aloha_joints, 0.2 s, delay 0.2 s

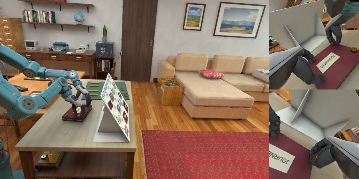R joints 38 14 -53 90 -2 -102 92, 494 -148 841, 0 1 -100, 68 -74 -1, 9, tips 15 34 124, 24 57 125, 7 59 125. L joints 49 2 -36 48 63 -58 -30, 552 -7 842, -21 -27 -94, -66 74 -6, 59, tips 18 -10 124, 21 -83 125, 5 -84 125. Torso joints 359. Base. Camera 293 -1109 1388, 49 79 -36, 86 -51 6
[0.859, 0.039, -0.631, 0.844, 1.094, -1.009, -0.520, 0.61, 0.018, -0.010, 0.124, 0.021, -0.083, 0.125, 0.005, -0.084, 0.125, 0.662, 0.251, -0.933, 1.568, -0.043, -1.787, 1.613, 0.09, 0.015, 0.034, 0.124, 0.024, 0.057, 0.125, 0.007, 0.059, 0.125, 0.359, 0.000, 0.000, 0.000]

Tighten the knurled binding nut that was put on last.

[0.855, 0.037, -0.631, 0.828, 1.095, -1.002, -0.534, 0.61, 0.015, -0.010, 0.124, 0.021, -0.084, 0.125, 0.004, -0.083, 0.125, 0.668, 0.223, -0.928, 1.539, -0.065, -1.828, 1.644, 0.00, 0.017, 0.052, 0.118, 0.022, 0.048, 0.122, 0.006, 0.051, 0.122, 0.359, 0.000, 0.000, 0.000]
